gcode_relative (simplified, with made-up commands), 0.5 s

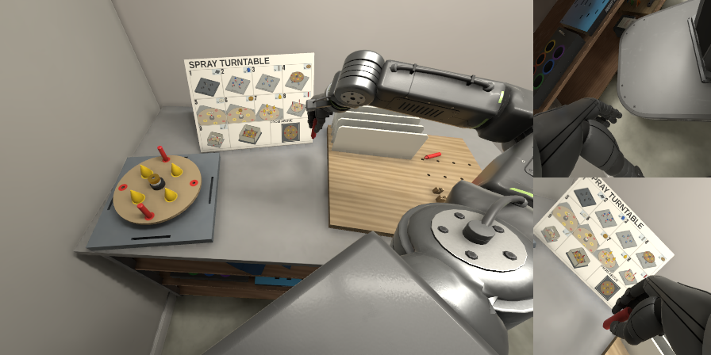R 430 -392 1019, 1 0 -100, 93 -37 1, 7, tips 12 29 104, 20 49 105, 5 49 105, -9 35 48, -18 35 44. L 110 257 432, -30 35 -89, -57 68 47, 81, tips 13 10 103, 18 -89 104, 3 -90 105, -11 -90 102, -24 -88 86. Base. Head -32 52. Camera 115 -41 1376, 52 -33 -79, -53 -85 0

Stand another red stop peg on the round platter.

T1 G91 G1 X50.1 Y110.0 Z-5.2 A0.1 B0.2 C14.9 S0.0
T2 G91 G1 X0.3 Y0.1 Z-0.2
